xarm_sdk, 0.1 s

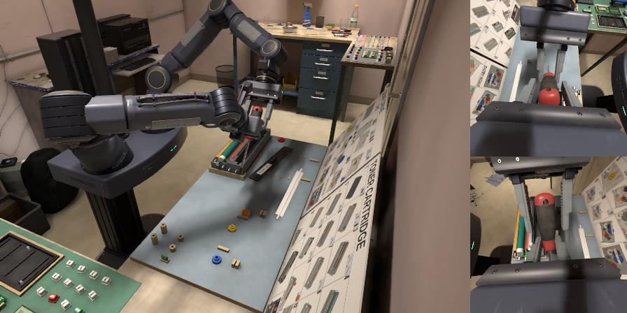R 516 -1 187, 0 72 -69, 100 1 0, 26. L 517 28 211, 0 -69 -72, -100 0 0, 52. Base. Camera 818 -738 636, -36 75 -55, 91 42 -2
right.set_servo_cartesian([516.3, -1.2, 186.9, 179.7, -46.3, 90.6])
right.set_gripper_position(203)
left.set_servo_cartesian([516.5, 28.3, 211.3, 179.7, -44.0, -89.7])
left.set_gripper_position(405)
base.move(0.0, 0.0, 0.0)

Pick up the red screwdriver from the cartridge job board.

right.set_servo_cartesian([516.2, -1.1, 187.2, 179.7, -46.3, 90.6])
right.set_gripper_position(6)
left.set_servo_cartesian([516.8, 24.5, 208.0, 179.9, -44.0, -89.8])
